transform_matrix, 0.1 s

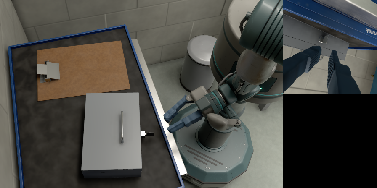R 469 -159 75, 75 -56 -36, 59 81 -2, 20. Camera 873 -76 908, -47 -22 -85, -48 88 4
matrix: -0.300 0.591 0.749 0.469 0.198 0.807 -0.557 -0.159 -0.933 -0.019 -0.359 0.075; gripper: 0.020

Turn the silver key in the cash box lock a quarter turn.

matrix: -0.252 0.591 0.766 0.462 0.187 0.806 -0.561 -0.162 -0.949 0.001 -0.314 0.068
